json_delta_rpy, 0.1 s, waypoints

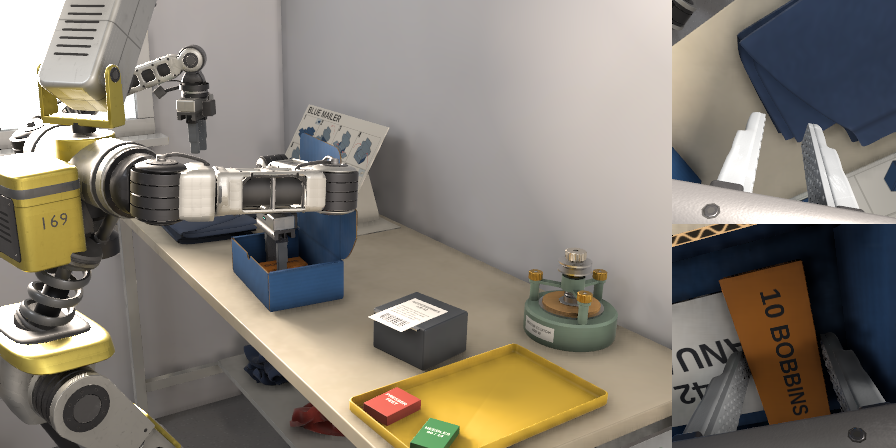R 419 -53 25, 0 0 -100, 33 94 0, 55. L 461 281 226, 1 -1 -100, 86 52 0, 30. Base. Camera -563 -1255 612, 66 68 -31, 72 -70 0

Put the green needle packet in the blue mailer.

{"right": {"position": {"x": 0.0, "y": -1.4, "z": 45.0}, "rotation": {"roll": 0.5, "pitch": -0.5, "yaw": -0.4}, "grip": 0.73}, "left": {"rotation": {"roll": -0.1, "pitch": 0.3, "yaw": 0.3}}, "base": {"forward": 0.1, "left": 0.1, "turn_left": 0.0}}
